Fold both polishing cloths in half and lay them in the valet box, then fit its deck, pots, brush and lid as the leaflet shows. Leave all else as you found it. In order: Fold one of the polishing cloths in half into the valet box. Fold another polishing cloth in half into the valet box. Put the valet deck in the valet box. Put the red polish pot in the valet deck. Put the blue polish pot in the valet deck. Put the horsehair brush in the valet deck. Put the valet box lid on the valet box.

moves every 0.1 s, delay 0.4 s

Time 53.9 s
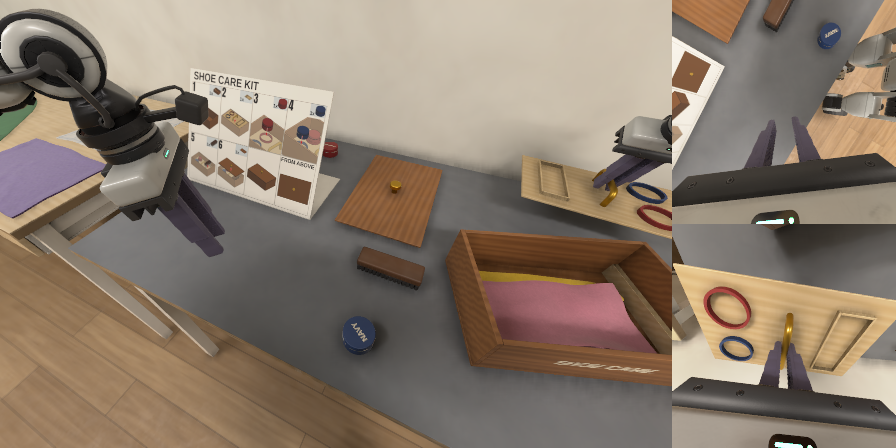C546 R651588369518591538412498547011e625533270 L451582318517598504525500403030e380518270 E500546

R476494469494535511500e502493496
R475495469493535509500e501495497
R475495469493536508500
R476494470492536506500
R476493470492536504500
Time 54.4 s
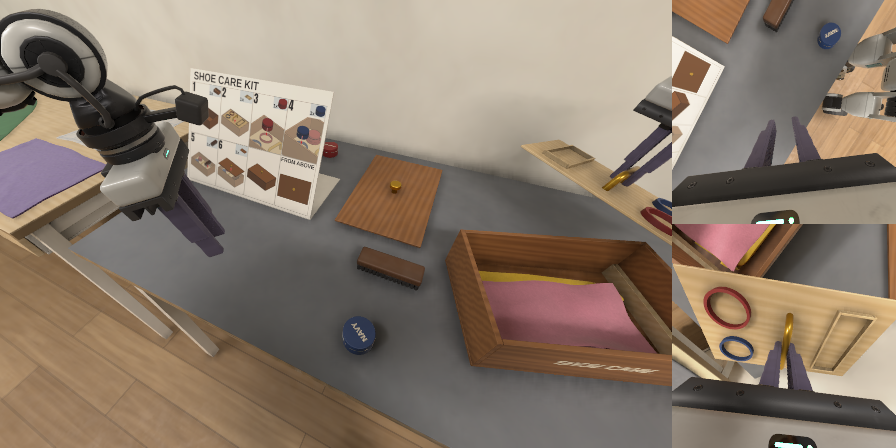C546 R639576354514597520456488589011e626527267 L451582318517598504525500403030e380518270 E500546

R475493470492536503500
R476493469491536502500
R476493469491536500500e500490497
R475493470490536498500e499481494
R475493470490536497500e498478494
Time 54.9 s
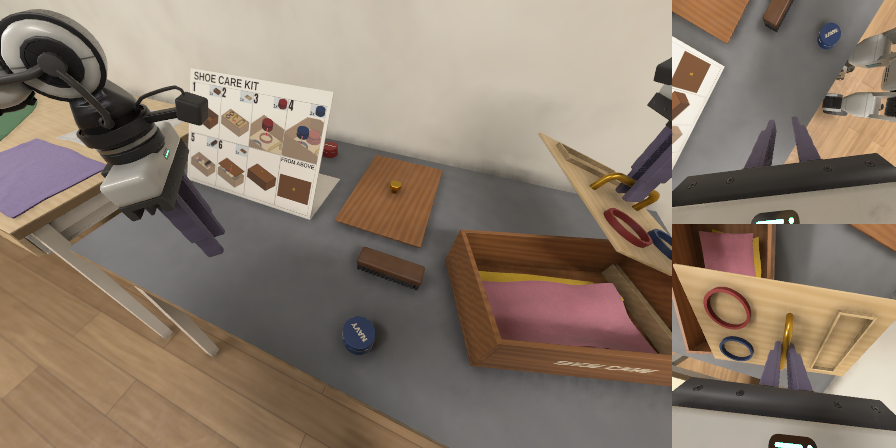C546 R626573337509600499524499597011e626525266 L451582318517598504525500403030e380518270 E500546

R476493469490535496500e498479493
R477494469489535494500e498485495
R476496470489535492500e498489497
R477507472489532492500e500494497
R480524476490528492500e502503498
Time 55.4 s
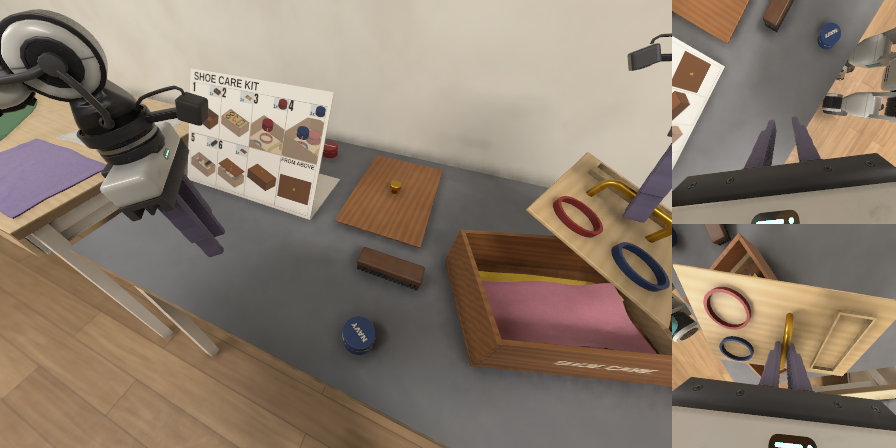C546 R613569321503598478580511559011e626519263 L451582318517598504525500403030e380518270 E500546

R486534483493520495500e503509500
R493533491496509498500
R498522497499503500500
R500509500
hold
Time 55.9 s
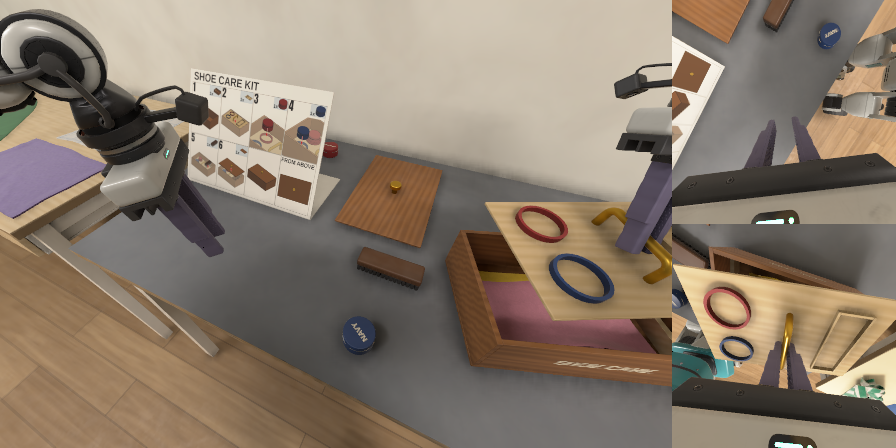C546 R602572305498591460600502500011e626514261 L451582318517598504525500403030e380518270 E500546

hold
R499504501
R499509502500499500500
R500513501
R500515501
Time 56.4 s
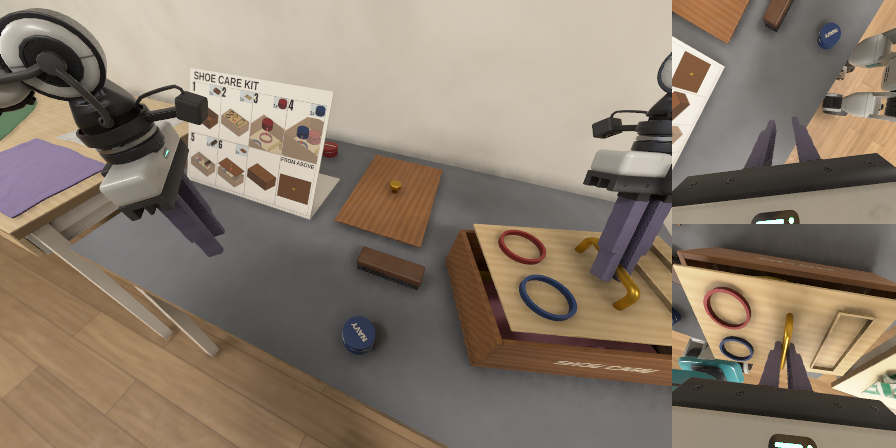C546 R600582303495590457600501491011e627517261 L451582318517598504525500403030e380518270 E500546

R500521500
R500526500
R500529500
R500528500
R500521500
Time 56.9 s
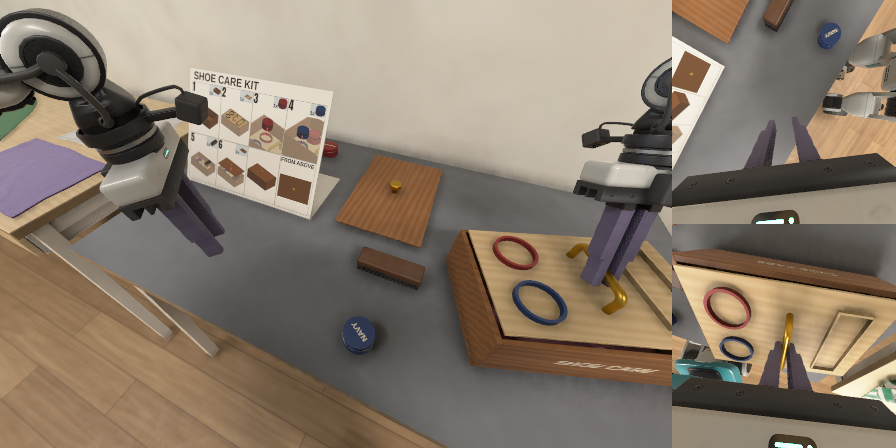C546 R599588303496590457600501492011e627519262 L451582318517598504525500403030e380518270 E500546

R500513500
R500506500
hold
hold
R500502500500500499533
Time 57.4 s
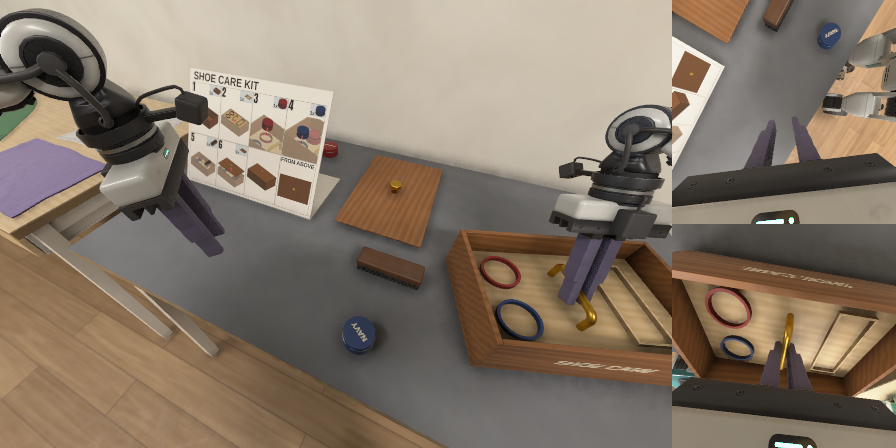C546 R600602303496590457600501492011e627524264 L451582318517598504525500403030e380518270 E500546

hold
hold
hold
hold
hold
hold
